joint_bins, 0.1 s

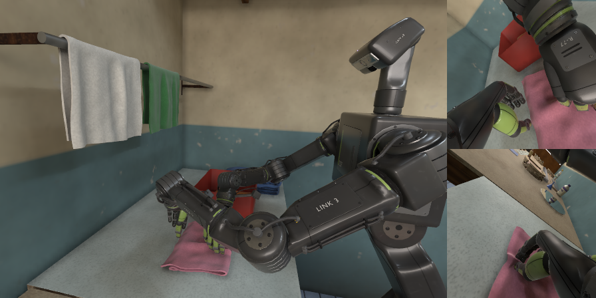R joints 49 15 -65 85 68 -64 -31, 442 61 21, 0 -1 -100, 6 100 -1, 2, tips 14 35 124, 20 53 125, 6 52 126, -12 48 122, -28 49 109. L joints 56 18 -48 63 73 -71 -51, 584 64 66, 6 1 -100, -22 98 0, 34, tips 15 -22 125, 21 -71 125, 4 -71 125, -13 -72 122, -28 -74 109. Torso joints 477. Base. Camera 300 682 487, 23 -95 -21, -97 -24 4

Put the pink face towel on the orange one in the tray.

128 128 128 129 128 127 129 1 128 128 128 128 128 128 128 128 128 128 128 128 128 128 128 128 128 128 128 128 128 128 91 128 128 128 128 128 128 128 128 128 128 128 128 128 128 128 128 128 128 128
